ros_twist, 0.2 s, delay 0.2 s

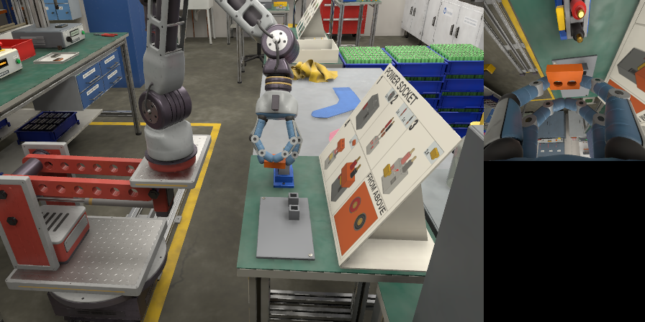R 668 -366 103, -3 -48 -88, 100 -9 1, 41, tips 18 -27 146, 18 30 146, -18 5 140, -18 -5 140. Camera 673 -1120 517, -9 87 -49, 100 9 -2

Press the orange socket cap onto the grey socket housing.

twist: {linear: {x: 0.018, y: 0.028, z: 0.011}, angular: {x: 0.00, y: 0.01, z: 0.70}}
gripper: {position: 0.027}
thumb: {thumb_x: 0.000, thumb_y: 0.000, thumb_z: 0.000}
index: {index_x: 0.000, index_y: 0.000, index_z: 0.000}
middle: {middle_x: 0.000, middle_y: 0.000, middle_z: 0.000}
ring: {ring_x: 0.000, ring_y: 0.000, ring_z: 0.000}
